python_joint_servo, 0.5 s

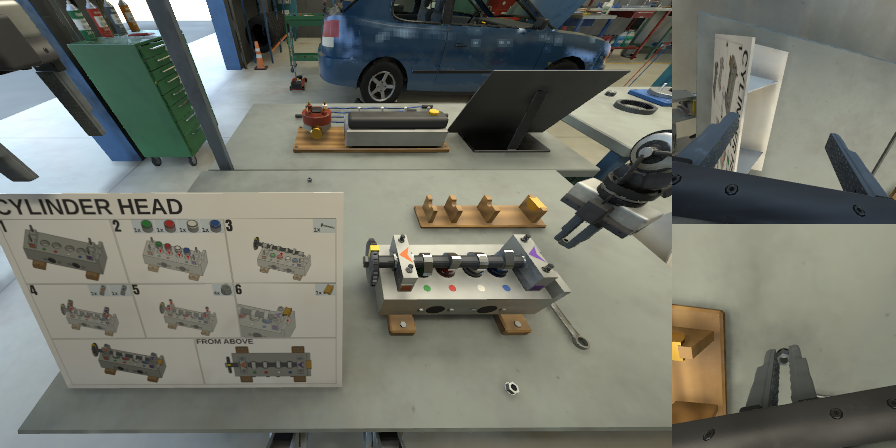R joints 98 75 -111 80 -86 78 -106, 429 -505 50, 0 0 -100, -94 -35 0, 12. L joints 129 67 -99 104 -68 112 -49, 370 330 298, 0 0 -100, 100 0 0, 95. Torso joints 376. Base. Head 0 47. Camera 120 0 429, 68 0 -73, 0 -100 0
right.servo_j([1.714, 1.306, -1.929, 1.392, -1.495, 1.362, -1.857])
right.gripper.move(0.012)
left.servo_j([2.251, 1.166, -1.730, 1.817, -1.180, 1.953, -0.860])
left.gripper.move(0.095)
torso.move(0.376)
base.move(0.000, 0.000, 0.000)
head.move(0.000, 0.820)

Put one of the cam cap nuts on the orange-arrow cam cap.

right.servo_j([1.761, 1.341, -1.903, 1.530, -1.523, 1.428, -1.750])
right.gripper.move(0.000)
